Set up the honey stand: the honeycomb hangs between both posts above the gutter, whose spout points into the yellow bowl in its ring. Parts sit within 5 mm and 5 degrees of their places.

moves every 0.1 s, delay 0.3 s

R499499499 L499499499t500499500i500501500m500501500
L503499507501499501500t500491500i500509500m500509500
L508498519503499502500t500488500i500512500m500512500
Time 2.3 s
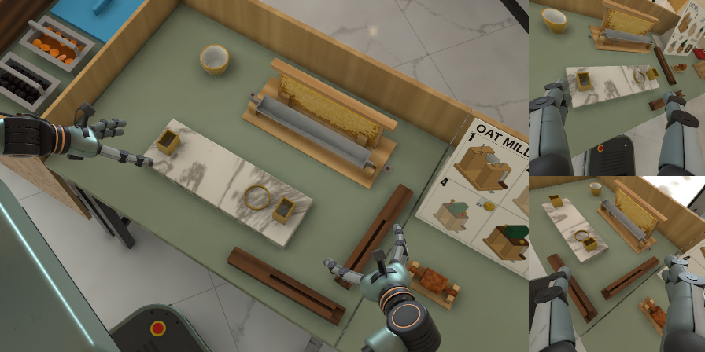C566 R546779332481563576592484536126t500425646i512574647m488574647e492744242 L426787393576560525555462426126t500575645i512426647m488426647e316711359

L514497534506498504500t500489500i500511500m500511500
L519496544507497505500t500491500i500510500m500510500
L521495549507497505500t500493500i500504500m500504500
R500499499 L521494552507498506500i500504500m500504500
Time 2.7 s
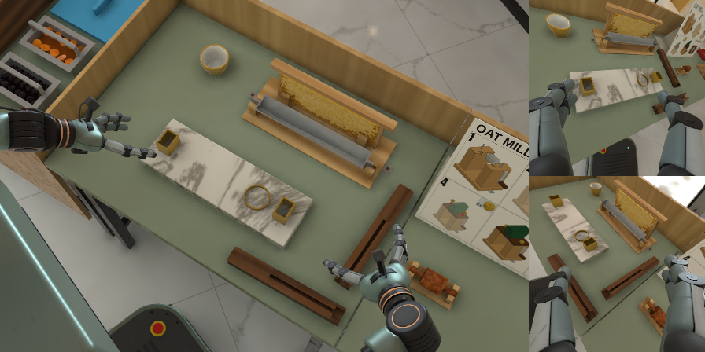C566 R546779332481563576592484536126t500425646i512574647m488574647e492744242 L428787398574561527556465425112t500566646i512436647m488436647e317712361

L520494552507498507500t500502500i500503500m500503500
L520493551506498506500t500492502i500511501m500511501
L520492552506498506500t500501500i500501500m500501500
L519492551505499506500t500489500i500508500m500508500
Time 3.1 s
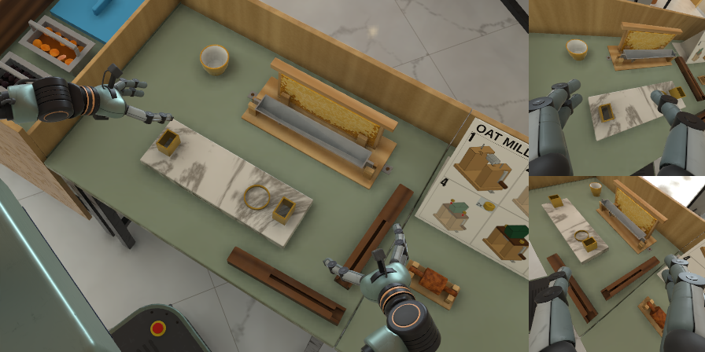C566 R546779332481563575592484536126t500425646i512574647m488574647e492744242 L436785420568564536561477424098t500557646i512442647m488442647e327721366

L519492551504500506500t500502498i500496499m500496499
L518491550504500506500
L515492543504500506500t500505499
L512493533503500504500
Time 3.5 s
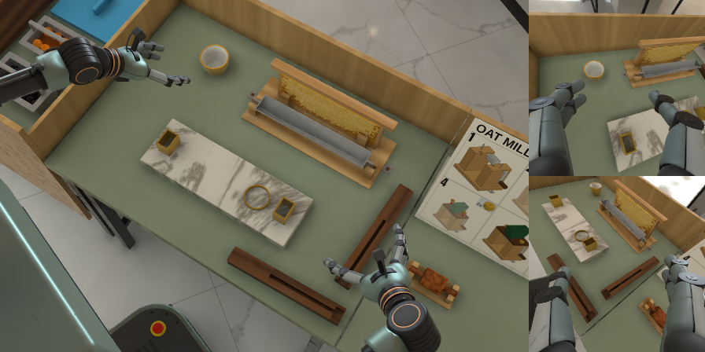C566 R546779332481563576592484536126t500425646i512574647m488574647e492744242 L445783443562567541564488424087t500553647i512449647m488449647e342731372

L506495518501500502500
L501496507501500501500
L499498500
hold
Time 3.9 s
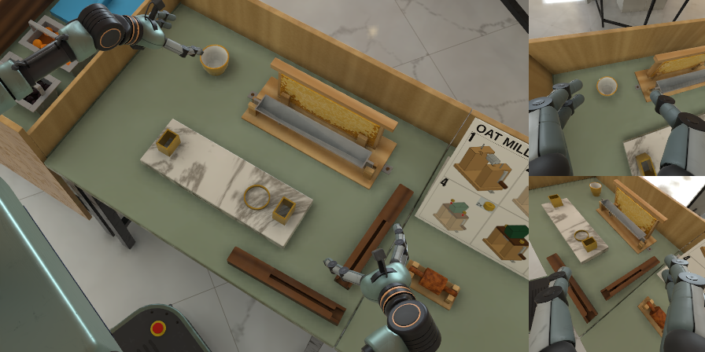C566 R547779332481563575592484536126t500425646i512574647m488574647e492744242 L451780460557569543564496423095t500557645i512445646m488445646e357735379

hold
hold
hold
hold
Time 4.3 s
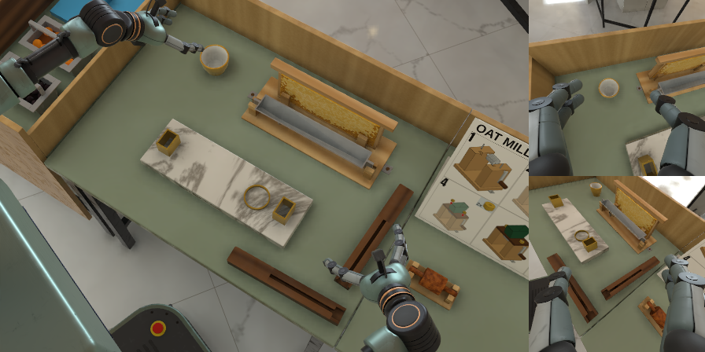C566 R546779332481563576592484536126t500425646i512574647m488574647e492744241 L451780461557570544564497423095t500557645i512444646m488444646e359735380

hold
R499499499
R499503499e500503501 L499502499e501504500
R499509499e501509501 L499508499e501510500
R499515499e501516501 L499515499e501517500
R500520499e501520501 L499520499e502521500
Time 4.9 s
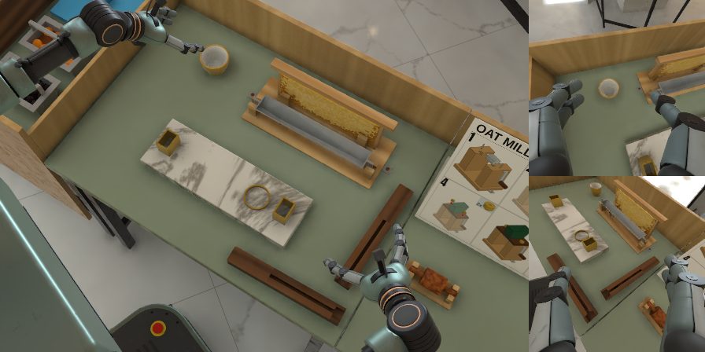C566 R546779332481563576592484536126t500425646i512574647m488574647e492744242 L451780461557570544564497423095t500557645i512444646m488444646e359735380

R500524499e500521502 L500524499e503523499
R500524499e500521502 L500524499e503523499
R499523499e500521502 L499523499e503523499
R499520499e500521501 L499519499e501521500
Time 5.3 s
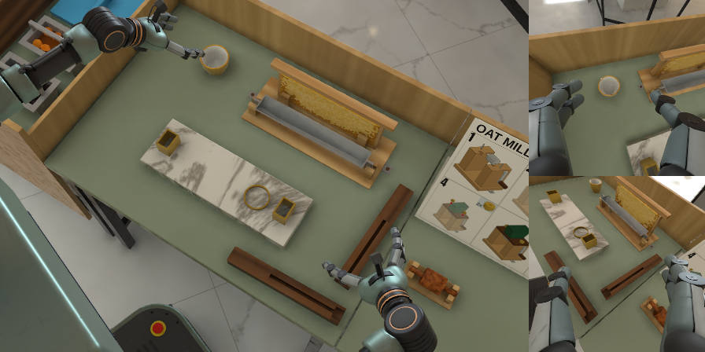C566 R546786332481563575592484536126t500425646i512574647m488574647e492750242 L450786461557570544564497423095t500557645i512444646m488444646e359741380

R499519499e501520501 L499518499e501521500
R500520499e501521501 L499519499e502521500
R500521499e501521501 L499520499e502522500
R500520499e501521501 L500520499e502522500
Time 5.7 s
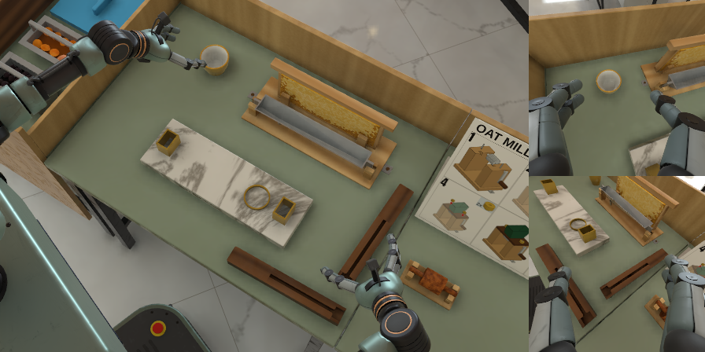C566 R546796332481563576592484536126t500425646i512574647m488574647e492759242 L451796461557570544564496423095t500557645i512444646m488444646e360750380

R499519499e500521501 L500520499e502522500
R499519499e501521501 L500519499e502521500
R499520499e500521501 L499519499e501521500
R500519499e501520501 L499518499e501521501
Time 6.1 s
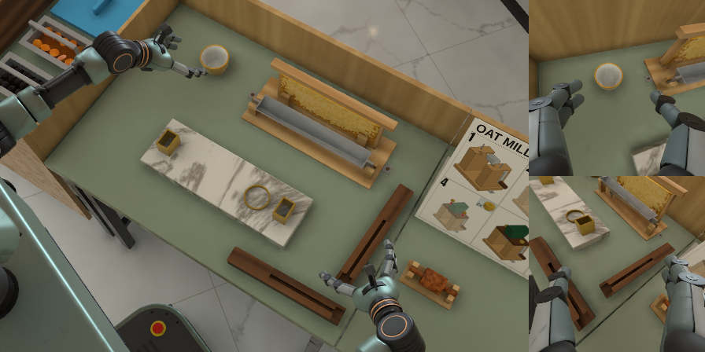C566 R546805332481563576592484536126t500425646i512574647m488574647e492768242 L450805461557570544564497423095t500557645i512444646m488444646e360759380

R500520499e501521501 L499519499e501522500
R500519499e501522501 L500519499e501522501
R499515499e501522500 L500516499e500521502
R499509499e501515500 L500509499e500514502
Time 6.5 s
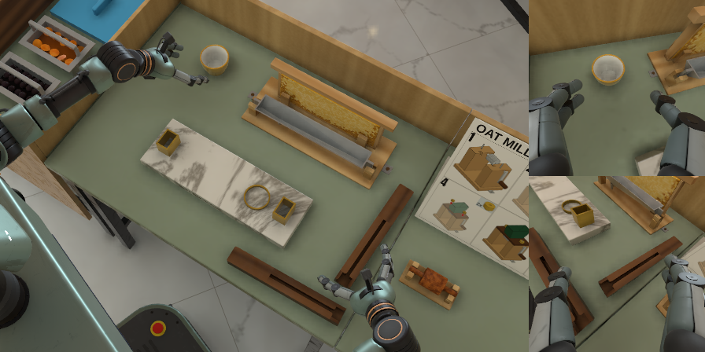C566 R546813332481563576592484536126t500425646i512574647m488574647e492777242 L450814461557570544564497423095t500557645i512444646m488444646e360768380

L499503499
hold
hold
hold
